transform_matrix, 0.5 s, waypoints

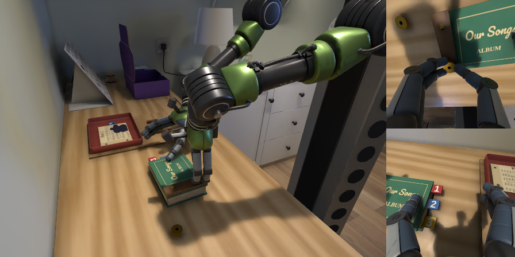R 549 42 52, 75 36 -56, 48 -87 9, 120, tips 0 -69 145, 12 68 147, -12 68 147. L 453 206 58, 1 8 -100, 2 -100 -8, 11, tips 0 15 143, 12 -14 145, -12 -13 145. Base. Camera 543 636 423, -15 -87 -47, -99 16 2
right matrix: 0.457 0.480 0.749 0.549 0.334 -0.873 0.356 0.042 0.824 0.087 -0.559 0.052; gripper: 0.120; thumb: 0.000 -0.069 0.145; index: 0.012 0.068 0.147; middle: -0.012 0.068 0.147
left matrix: 1.000 0.016 0.006 0.453 0.015 -0.997 0.080 0.206 0.007 -0.080 -0.997 0.058; gripper: 0.011; thumb: 0.000 0.015 0.143; index: 0.012 -0.014 0.145; middle: -0.012 -0.013 0.145
base: 0.000 0.000 0.000

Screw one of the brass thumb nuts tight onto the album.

right matrix: 0.449 0.480 0.754 0.547 0.376 -0.867 0.327 0.040 0.811 0.136 -0.570 0.042; gripper: 0.105; thumb: 0.000 -0.065 0.147; index: 0.012 0.068 0.146; middle: -0.012 0.068 0.146
left matrix: 0.357 -0.932 0.068 0.452 -0.934 -0.356 0.024 0.208 0.002 -0.072 -0.997 0.058; gripper: 0.000; thumb: 0.000 -0.008 0.132; index: 0.012 0.004 0.137; middle: -0.012 0.005 0.137
